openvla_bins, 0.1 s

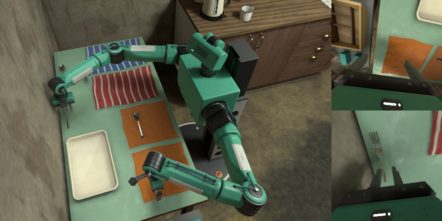R -562 -3 1577, -2 60 80, 95 -23 20, 31. L -48 320 1176, -2 60 80, -31 -77 56, 110. Base. Camera 2139, 2 -60 -80

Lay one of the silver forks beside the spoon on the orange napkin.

122 130 132 128 128 128 72 128 128 128 128 128 128 255 128 128 128
